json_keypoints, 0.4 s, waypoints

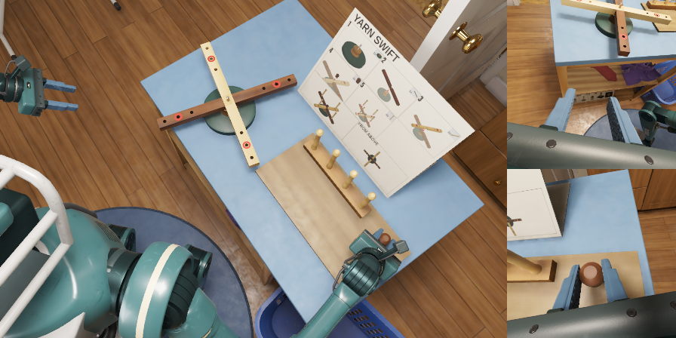R 324 -663 61, 64 -37 -67, -50 -87 0, 28. L 447 218 157, 37 -65 -67, -87 -49 -1, 45. Base. Camera 68 -382 1074, 32 9 -94, 27 -96 0
{"right": {"points": [247.0, -618.7, 142.2, 335.8, -642.2, 61.2, 311.6, -684.0, 61.2]}, "left": {"points": [401.9, 295.4, 237.2, 418.2, 201.8, 156.9, 475.2, 234.1, 157.5]}, "base": [0.0, 0.0, 0.000]}

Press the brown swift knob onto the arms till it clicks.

{"right": {"points": [237.5, -613.5, 156.7, 319.2, -649.0, 75.7, 309.1, -666.4, 75.7]}, "left": {"points": [402.1, 295.2, 237.0, 418.4, 201.6, 156.7, 475.4, 233.9, 157.3]}}
